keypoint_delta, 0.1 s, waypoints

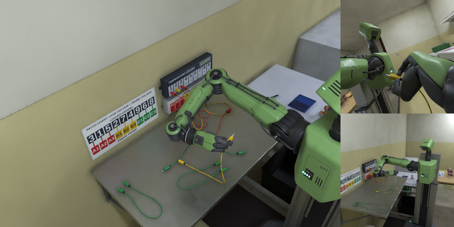R 163 803 756, 93 35 7, 24 -45 -86, 1, tips 18 35 106, 19 57 108, 7 46 62, -10 44 56. Base. Camera 1030, -5 65 76, 100 8 0

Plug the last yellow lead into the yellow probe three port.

R503499501502496498500499506t501511494i502489493m500500499r500500498 B500500500
